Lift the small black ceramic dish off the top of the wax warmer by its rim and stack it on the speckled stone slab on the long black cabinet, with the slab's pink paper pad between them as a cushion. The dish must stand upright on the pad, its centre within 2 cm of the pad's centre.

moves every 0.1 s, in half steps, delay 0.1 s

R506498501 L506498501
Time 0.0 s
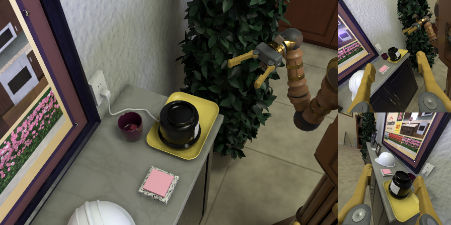C553 R548704436421508439439500579100e617762436 L572691320458511590591513540100e657659231

R505494504 L504494499
R503480505e483482497 L503480501e470476506
R503462505e482464498 L503460501e470458506
R505442504e478448500 L504442502e471442508
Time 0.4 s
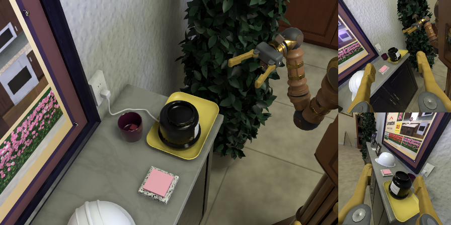C553 R548701436421507439439500579100e617760437 L572688320458511590591513540100e657656231

R505438504e478442500 L506436501e473436507
R505436504e480442499 L506436501e473436507
R505438504e482442498 L504438499e470436506
R504446502e487444492 L504446499e469440504
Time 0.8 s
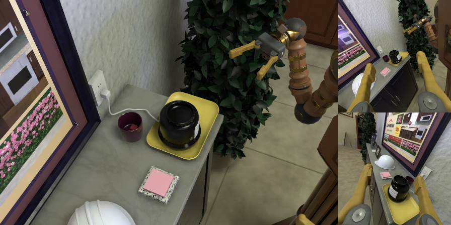C553 R548691436421508439439500579100e616751438 L572678320458511590591513540100e658647231

R504460502e493452483 L504460499e466450504
hold
hold
hold
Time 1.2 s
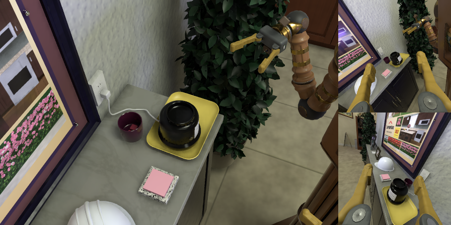C553 R548687436421507439439500579100e617745437 L572674320458511590591513540100e657642231

hold
R496502501503500498460
R484510494508498494460
R459522482518498490460
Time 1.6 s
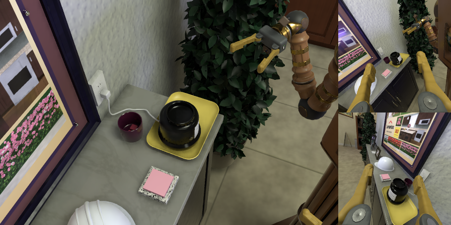C553 R547687435421508439439500579090e617745437 L572674320458511590591513540100e657641231

R437536473526498485460 L503498501
R419548464534498479472
R410558458539496476500
R404566457542496473500e435474540
